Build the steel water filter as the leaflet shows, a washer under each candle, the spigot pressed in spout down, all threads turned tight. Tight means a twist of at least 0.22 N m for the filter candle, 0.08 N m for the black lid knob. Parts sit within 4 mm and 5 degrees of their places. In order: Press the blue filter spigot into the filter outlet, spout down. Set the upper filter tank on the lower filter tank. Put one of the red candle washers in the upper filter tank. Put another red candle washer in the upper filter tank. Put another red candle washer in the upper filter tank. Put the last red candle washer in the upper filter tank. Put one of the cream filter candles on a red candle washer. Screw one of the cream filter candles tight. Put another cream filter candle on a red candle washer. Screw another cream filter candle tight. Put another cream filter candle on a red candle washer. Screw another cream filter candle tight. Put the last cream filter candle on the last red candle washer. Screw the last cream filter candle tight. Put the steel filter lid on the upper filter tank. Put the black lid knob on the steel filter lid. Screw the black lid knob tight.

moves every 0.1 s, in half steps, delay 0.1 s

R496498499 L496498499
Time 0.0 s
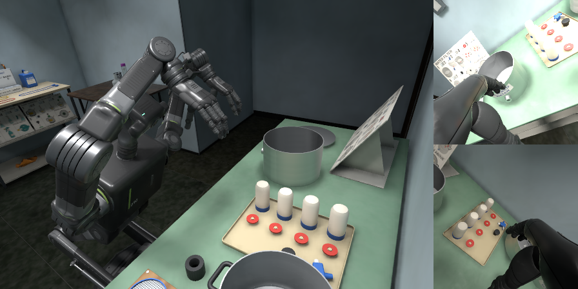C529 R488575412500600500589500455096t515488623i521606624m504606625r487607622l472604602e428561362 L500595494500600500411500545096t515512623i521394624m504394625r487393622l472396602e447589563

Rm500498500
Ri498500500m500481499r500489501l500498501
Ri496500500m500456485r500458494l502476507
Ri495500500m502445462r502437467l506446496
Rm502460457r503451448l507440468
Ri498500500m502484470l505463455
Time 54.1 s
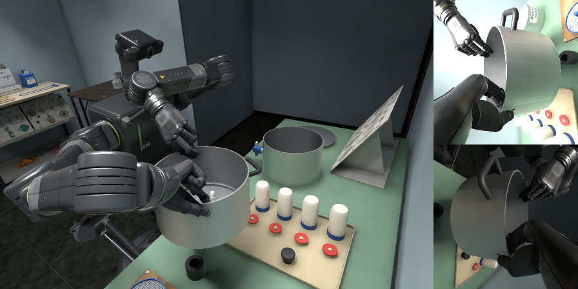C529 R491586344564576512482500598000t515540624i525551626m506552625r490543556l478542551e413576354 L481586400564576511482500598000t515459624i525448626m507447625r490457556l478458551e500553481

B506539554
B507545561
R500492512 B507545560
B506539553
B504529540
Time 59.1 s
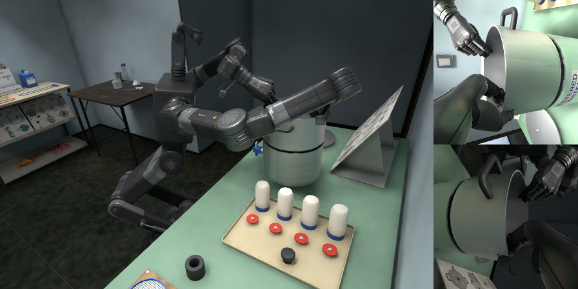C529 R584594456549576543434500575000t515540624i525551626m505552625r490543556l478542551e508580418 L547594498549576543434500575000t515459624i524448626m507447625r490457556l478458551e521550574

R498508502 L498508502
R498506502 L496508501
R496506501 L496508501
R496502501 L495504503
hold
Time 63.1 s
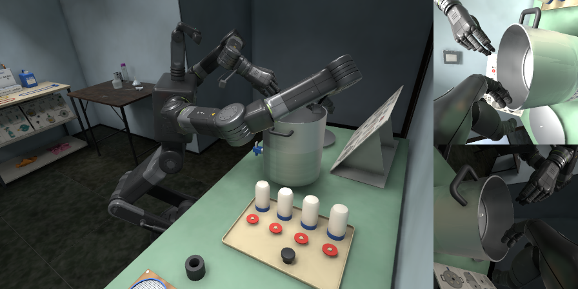C529 R582584454547578541442492581050t514515624i524579625m507579626r490540566l478539559e506578416 L549585503546578541431503572026t515474624i524433625m506433625r490459566l479461560e517542581

R460500474516540529500 L513508573483486504500
R456502473516544531500 L512516591479482505500
R457502475514542526500 L510526609477478507500e510524607
R461502476512540524500 L507534623476476509500e508540619
R461502476512542526500 L505540628476474509500
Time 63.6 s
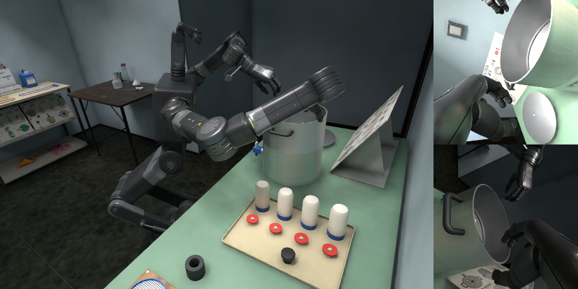C529 R572585447541584536477472593050t515514624i524579625m507579626r490540566l478539559e491582406 L552589524538586533421511560026t515474624i524433625m506433625r490459566l479461560e520548606

R460504474514544528500 L501542628476474510500
R462502474512544524500 L497542627476474509500
R462504474511542522500 L491542626478476509500
R460506474509544524500 L485540627480476509500e445550619
R460510474509546524500 L481538627482476511500e432548611
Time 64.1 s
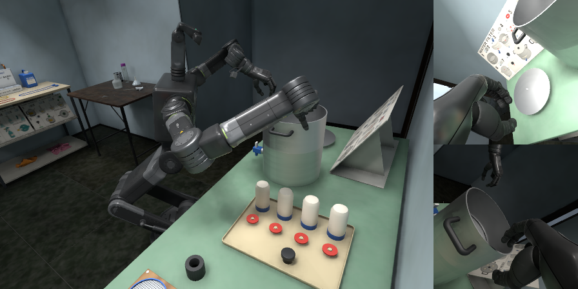C529 R563587440535589530519461590050t515514624i524579625m507579626r490540566l478539559e474586400 L551601555525595521409515539026t515474624i524433625m506433625r490459566l479461560e513562638

R460512474509546524500 L477538624484476512500e421550607
R460516474509546522500 L473538625484476512500e407558605
R461522476507546521500 L469536625486478512500e392556597
R461526476507546521500 L467534624486478512500e380556585
R462530474505546521500 L463534624486478510500e372556571
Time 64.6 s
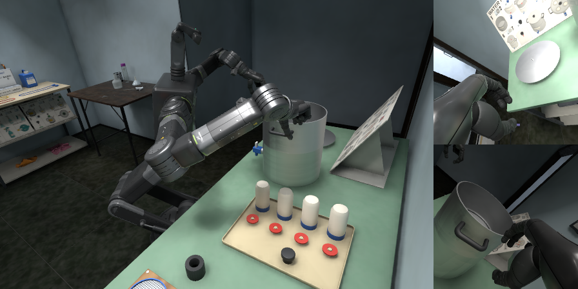C529 R553592433528593524560464571050t515514624i524579625m507580626r490540566l478539559e457590397 L544610586512599511402510518026t515474624i524433625m506433625r490459566l479461560e488576663

R462534474505548519500 L461534622488480510500e366554558
R462538474503548519500e437520502 L461532620488480510500
R462540474504548517500 L463528610490482511500
R462544474501550518500 L470524590493484509500
R462548472501552518500 L480516566495490507500
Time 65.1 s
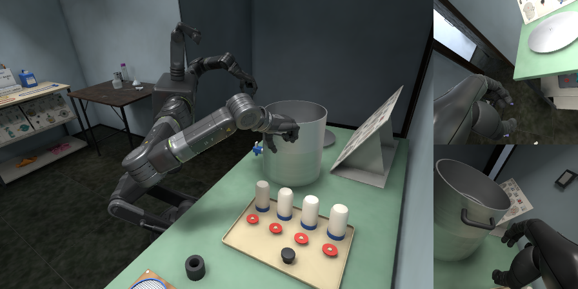C529 R543602425521596518589474538050t515514624i524579625m507580626r490540566l478539559e441594398 L535619614502600502400502500026t515474624i524433625m506433625r490459566l479461560e456588673

R462548472502550516500 L491508533497494504500
R464548472502550516500
R464548472500552516500e453500513 L502500500500500500500
R464548472498552516500e462498512
R462548472498552516500e462494512
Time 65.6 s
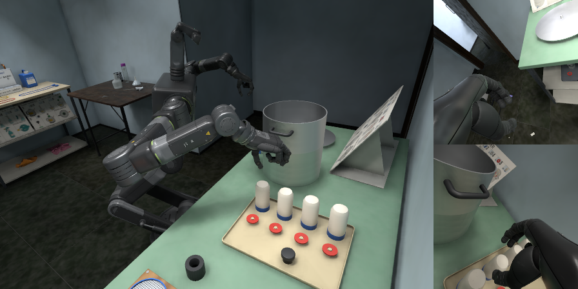C529 R533615418513599510599487495050t515514624i524579625m507580626r490540566l478539559e428594402 L533620620500600500400500497026t515474624i524433625m506433625r490459566l479461560e452590673

R462548472496552514500e470490512
R465550474496548512500e474492510
R467560477496546512500e483492507
R465582474494548513500e485488506
R467590475494548511500e493490503
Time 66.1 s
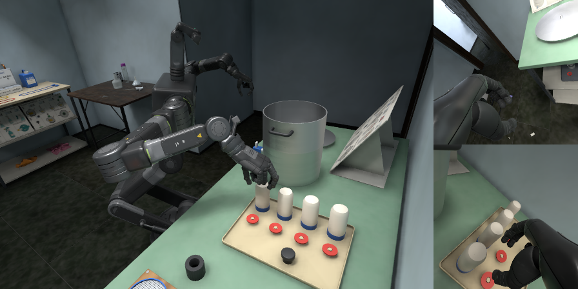C529 R523629411505600504589497454050t515514624i524579625m507580626r490540566l478539559e422591404 L533620621500600500400500497026t515474624i524433625m506433625r490459566l479461560e452590673

R475580480495538507500
R484554487497526504500
R493528495
hold
R502500500498500502500
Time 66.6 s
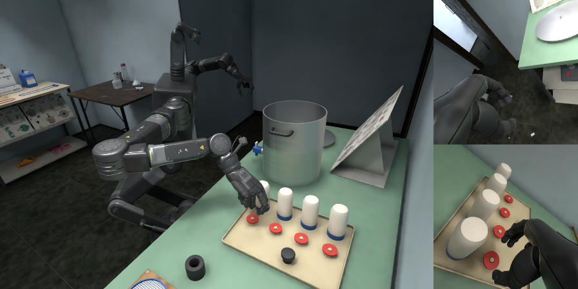C529 R518643407501600500575499434050t515514624i524579625m507580626r490540566l478539559e422590404 L533620620500600500400500497026t515474624i524433625m506433625r490459566l479461560e452590673

hold
hold
hold
hold
L502500498
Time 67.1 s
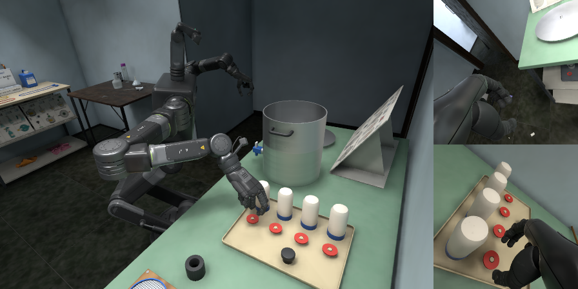C529 R518643407501600499575499434050t515514624i524579625m507580626r490540566l478539559e422590404 L533620620500600500400500497026t515474624i524433625m506433625r490459566l479461560e452590673

R506502501 L506502499
hold
L504500501
hold
hold
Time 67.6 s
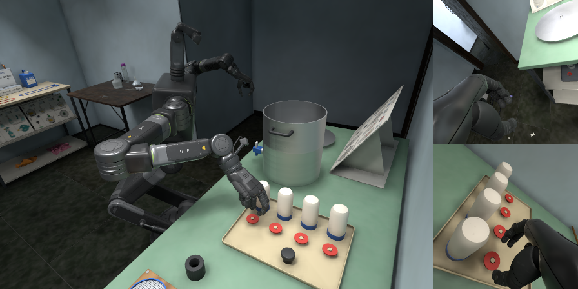C529 R519644407501600499575499434050t515514624i524579625m507580626r490540566l478539559e423590404 L533621620500600500400500497026t515474624i524433625m506433625r490459566l479461560e453590673

R500518498502500500500
R499540496
R501546496502502502500
R500540500t500504500i500498500m500497500
R502534500t500506500i500495500m500495500 L502500500
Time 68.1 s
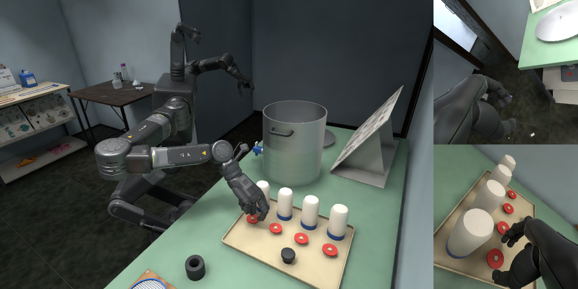C529 R519651407500600501575500434050t515514624i524579625m507579626r490540566l478539559e424590403 L533621620500600500400500497026t515474624i524433625m506433625r490459566l479461560e452590673

R500528500m500495500
R502516500t500505500i500496500m500494500
Rt500504500i500496500m500494500
Rt500504500i500496500m500494500
Rt500499500i500496501m500499500
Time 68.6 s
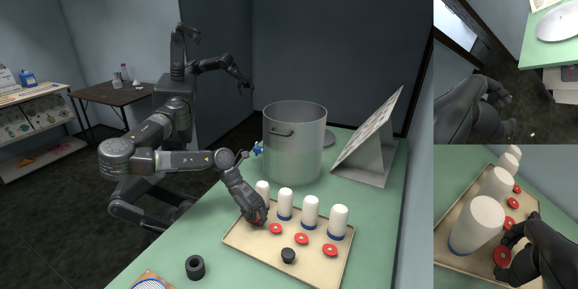C529 R518656406500600501575501434036t515521625i524573625m506572626r490540566l478539559e425589403 L533621620500600500400500497026t515474624i524433625m506433625r490459566l479461560e453590673

Ri500496500
Rt501504499i500500499m500497499
Rt501511498i500499499m500494498r500500498l501500499
R500500500t501513498i500498499r500500497l501500497
Rt501511498r500500497
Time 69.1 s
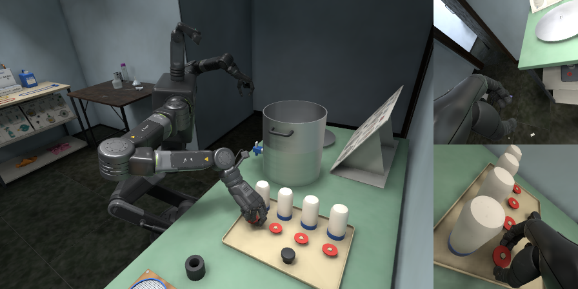C529 R518656406500600501575501434034t515522624i524571625m507570626r490540565l479539559e425589403 L533621620500600500400500497026t515474624i524433625m506433625r490459566l479461560e453590673

Rt500510498i499496499m500494498r500500497l501500497e496516501
Rr500500497e489538504
Rr500500497l500500498e487548506
Rm499493498r500500497l500500498e491550507
Rt501511498l500500498e493548507
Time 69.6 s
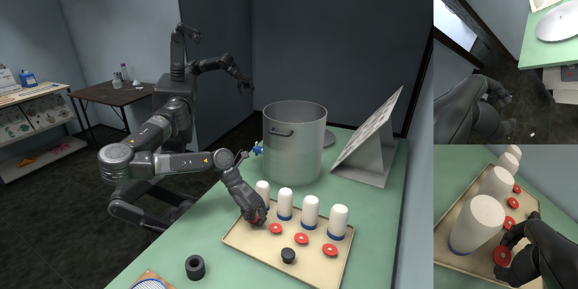C529 R518656406500600501575500434033t515522624i524571625m507570625r490540560l479539554e423598404 L533621620500600500400500497026t515474624i524433625m506433625r490459566l479461560e453590673

Rm500493498r500501497l500501498e495548507
Re496554512
Ri499495500l500501499e498558514
Rt500512498r499501499l500501499e498560516
Re499562518
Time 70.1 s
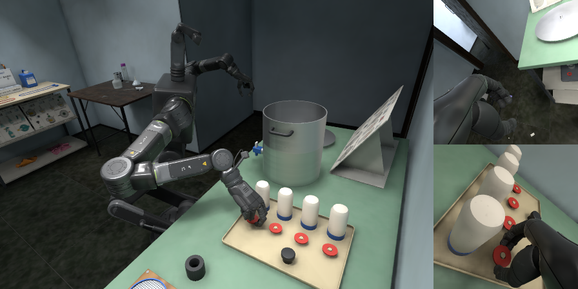C529 R518656406500600501575500434033t515522624i523571625m506570625r491541557l479540552e422611407 L533621620500600500400500497026t515474624i524433625m506433625r490459566l479461560e453590673

Rr499501499l500501499e503560519
R502500500r500502499e505558519
Rt501513497m500493498e506542515
Ri500495499
hold
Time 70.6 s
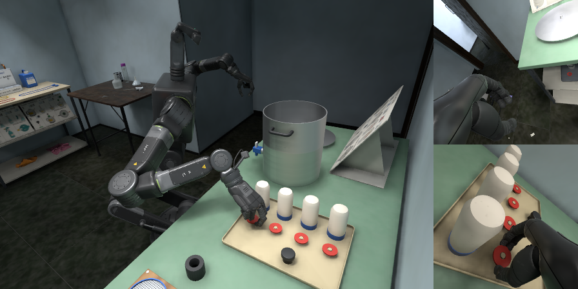C529 R518656407500600501575500434033t515522624i523571625m506570625r490543556l478542551e423623411 L533621620500600500400500497026t515474624i524433625m506433625r490459566l479461560e452590673

hold
R502474500
R502448500
R502440502e516490488
R502448502e518496491
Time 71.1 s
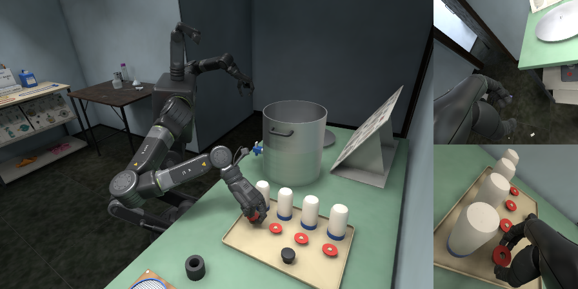C529 R518650406500600500575500434033t515523624i524571625m506570626r490543556l478542551e425621409 L533621620500600500400500497026t515474624i524433625m506433625r490459566l479461560e453590673

R505442505e523490485
R507432505e529480480
R509428507500502500500e536480479
R510430512e540476478
R521420523500506500500
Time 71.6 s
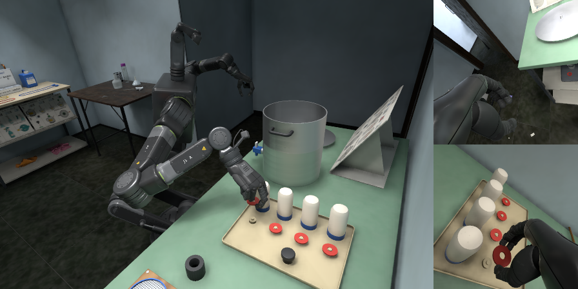C529 R519634408500600500574500433033t515523624i524571625m506570626r490543556l478542551e432617405 L533621620500600500400500497026t515474624i524433625m506433625r490459566l479461560e453590673

R533406537500508502500e573422459
R548398554500512500500
R557400565500514502500
R562402570500514500500
R562404572500514500500
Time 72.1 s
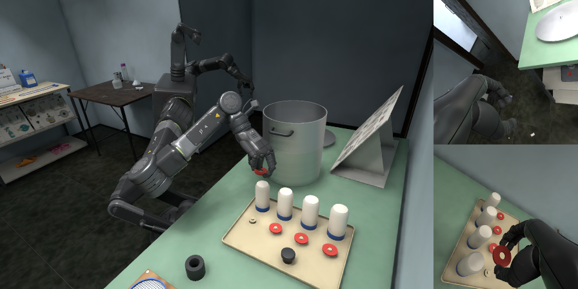C529 R529611419500600500568500427033t515523624i524571625m506570626r490543556l478542551e457594397 L533621620500600500400500497026t515474624i524433625m506433625r490459566l479461560e453590673

R561406574500516500500e610382519
R561412574500516500500e604382534
R555428565500514500500e581398539
R546448556500512500500e563418540
R541464549500510500500e549434538
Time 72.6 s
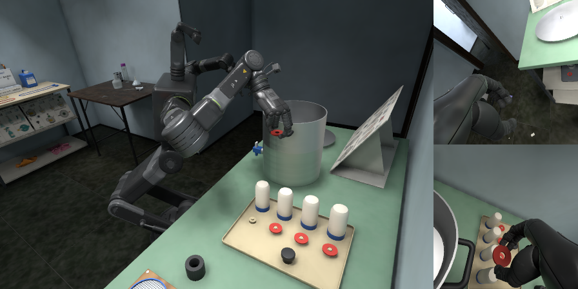C529 R544590437500600500558500419033t515523624i524571625m506570626r490543556l478542551e480567405 L533621620500600500400500497026t515474624i524433625m506433625r490459566l479461560e453590673

R545472551500512500500t502513498i498494499e552438544
R558480568500514500500e562430560
R572482586500518498500e568412583
R582488598500520498500e577414603
R584494602500522498500e577424617
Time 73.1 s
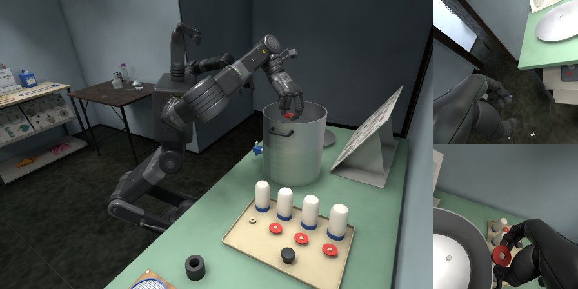C529 R559584454500600500547500412033t516522625i523571626m506570626r490543556l478542551e496548422 L533621620500600500400500497026t515474624i524433625m506433625r490459566l479461560e453590673

R584498600500522500500e578448623
R580498595500522498500e576468623
R568500581500518498500t500513497i500494498e560478612
R551498562500514498500e540484593
R527498533e520492554
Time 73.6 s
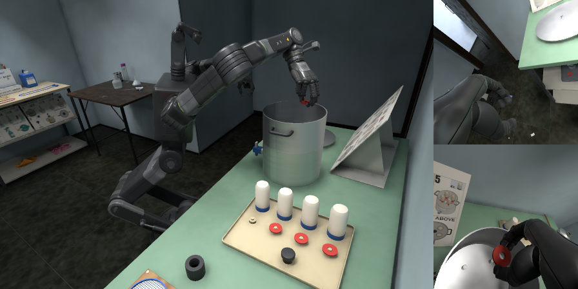C529 R579584477500600500530500405033t515522625i524571625m506570626r490543556l478542551e512539451 L534621621500600500400500497026t515474624i524433625m506433625r490459566l479461560e453590673

R509496509
hold
hold
hold
hold
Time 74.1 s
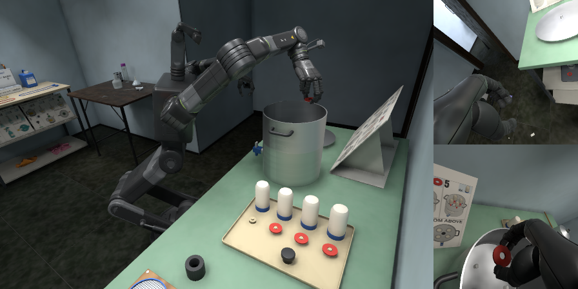C529 R581584480500600500529500404033t515522624i524571625m506570626r490543556l478542551e513539453 L533621620500600500400500497026t515474624i524433625m506433625r490459566l479461560e453590673

hold
R495498495
hold
R495496495
hold
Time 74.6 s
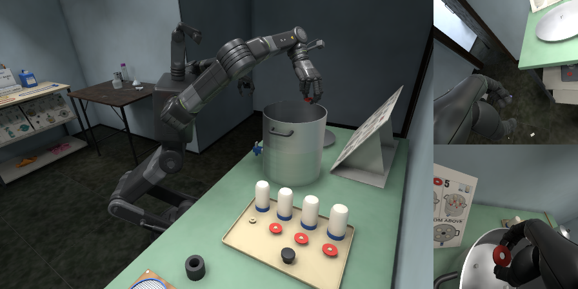C529 R581584480500600500529500404033t515522624i524571625m506570626r490543556l478542551e513539453 L534621620500600500400500497026t515474624i524433625m506433625r490459566l479461560e453590673

hold
hold
R498524498
R498550498
R498574498
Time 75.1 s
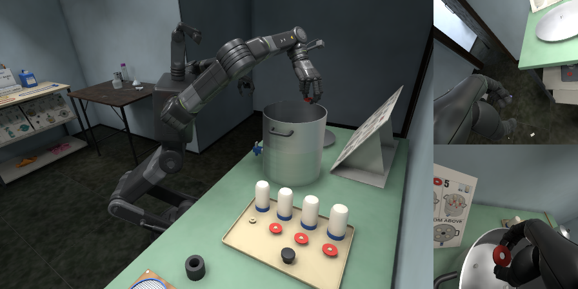C529 R581587480500600500529500404033t515522624i524571625m506570626r490543556l478542551e514541452 L533621621500600500400500497026t515474624i524433625m506433625r490459566l479461560e453590673

R498584498
R498592498e518530489
R496590497e517526495
R496580497
R496570497
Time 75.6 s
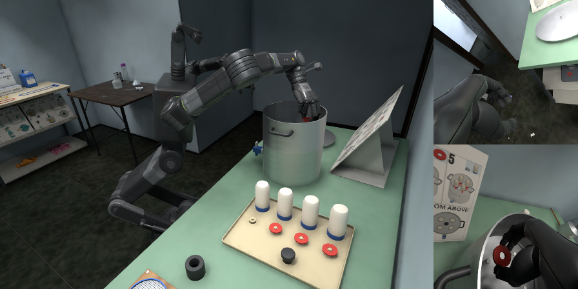C529 R581608480500600500529499404033t515522624i524571625m506570626r490543556l478542551e518548449 L534621621500600500400500497026t515474624i524433625m506433625r490459566l479461560e452590673

R498550498
R498534498
R498522498
R498518498
R498510498
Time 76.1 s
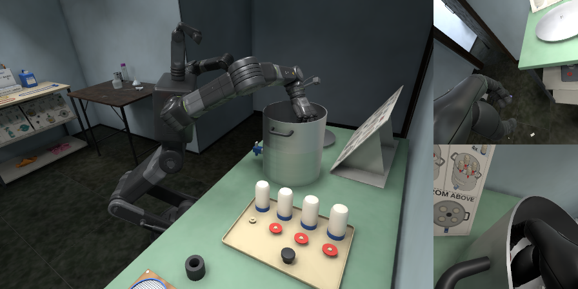C529 R581619480500600500529500404033t515522624i524571625m506570626r490543556l478542551e521552449 L534621621500600500400500497026t515474624i524433625m506433625r490459566l479461560e452590673

hold
hold
hold
R498502500t500506499i499497500m500496499
R498504500t500501500i500499500m500499500
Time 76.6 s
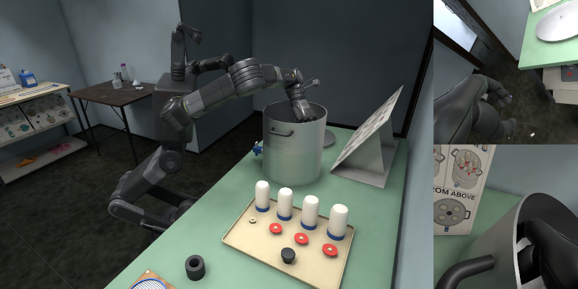C529 R581620480500600500529500404033t515522624i524571625m506570626r490543556l478542551e521552449 L534621621500600500400500497026t515474624i524433625m506433625r490459566l479461560e452590673

Rt500499500i500501500m500501500
R498498498t500499500i500502500m500502500
R498492498t500498500i500502500m500502500
R498480498t500497500i500503500m500503500
R498452498t500495500i500505500m500505500r500498504l500499503
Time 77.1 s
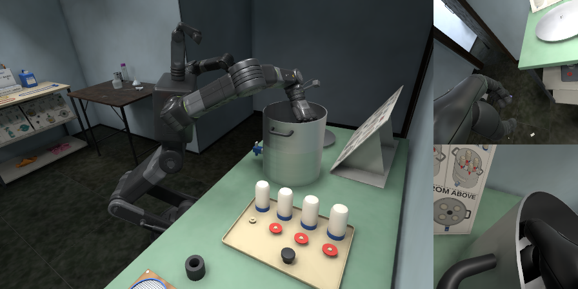C529 R581620480500600500529500404038t515520625i524573625m506573626r490543556l478542551e521552449 L534621621500600500400500497026t515474624i524433625m506433625r490459566l479461560e452590673

R498422498t500497500i500503500e481466505
R498398498r500498507l501498506e476458509
R496386497m500501499l500499503e472456510
R492386489500496500500r500500504l500500503e471460504
R486392476498490502500t501498500i500502500m500502500r500500502l500500502e463464488
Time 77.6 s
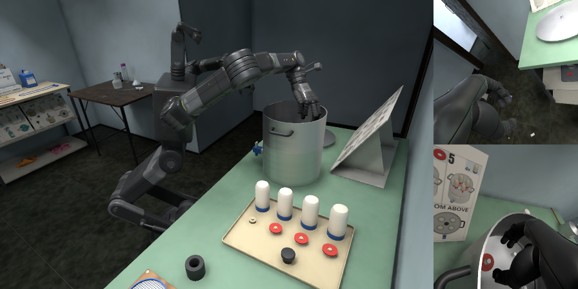C529 R581599480501600500529500404046t514516625i524577625m506578625r490540563l478540556e515543450 L533621621500600500400500497026t515474624i524433625m506433625r490459566l479461560e452590673

R468416443498476502500m500502500r500500502e445474447
R451446410496464501500i500502500l501500502e426490404
R440476388496456501500t500499500r500500501e412514377
R435490383496452501500e406534374
R435504385495450503500l500499501e410570373
